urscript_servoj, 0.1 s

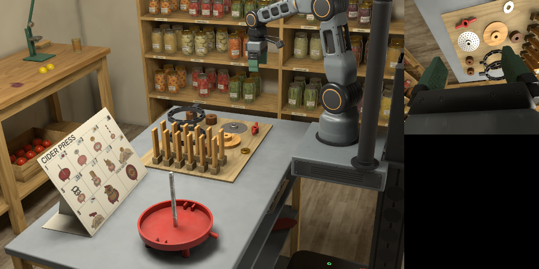R joints 23 6 105 0 70 -23, 420 -157 335, -2 0 -100, 0 100 0, 94. Torso joints 591. Base. Camera -197 1665 971, 39 -81 -44, -91 -41 -5
servoj([0.4087, 0.1107, 1.8354, -0.0085, 1.2175, -0.4062])
rq_move(0)
set_torso([0.591])
set_base([0.000, 0.000, 0.0000])

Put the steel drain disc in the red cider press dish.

servoj([0.3857, 0.3191, 1.7099, -0.0521, 1.2206, -0.3801])
rq_move(103)
set_base([0.000, 0.000, 0.0003])
